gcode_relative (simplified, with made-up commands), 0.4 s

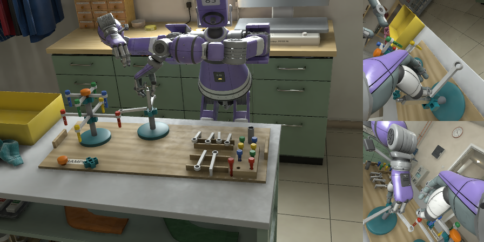R 347 -351 304, 31 21 -93, 76 53 37, 22, tips 15 29 124, 24 66 126, 6 65 126, -10 40 66. L 373 -261 176, 19 8 -98, 6 99 9, 21, tips 17 -28 125, 23 -64 126, 6 -65 125, -10 -40 66. Base. Camera 1936 301 934, -85 -23 -48, -22 97 -9

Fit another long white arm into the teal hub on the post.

T1 G91 G1 X0.0 Y0.0 Z0.0 A0.0 B0.0 C0.0 S22.0
T2 G91 G1 X-3.5 Y50.6 Z11.6 A-1.4 B3.2 C-0.3 S21.2
